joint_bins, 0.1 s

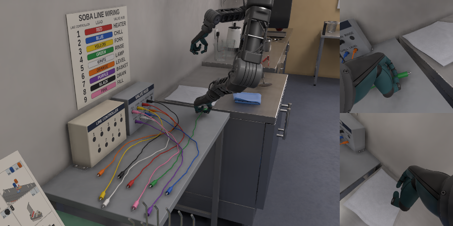R joints -9 68 -21 142 32 -75 57, 335 -258 264, -21 1 -98, 98 0 -21, 4, tips 17 33 106, 18 61 108, 6 43 74, -10 40 66. L joints 4 34 -74 99 -24 -42 89, 271 18 9, -5 -29 -96, -98 17 0, 0, tips 17 -37 106, 20 -54 108, 7 -43 69, -10 -40 61. Torso joints 629. Base. Camera 83 1600 672, 21 -90 -39, -97 -23 0

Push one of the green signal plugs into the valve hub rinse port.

128 128 128 128 128 128 128 12 128 128 128 128 128 128 128 128 128 128 128 128 129 128 127 129 128 127 129 0 128 128 128 128 128 128 128 128 127 128 127 127 128 128 128 128
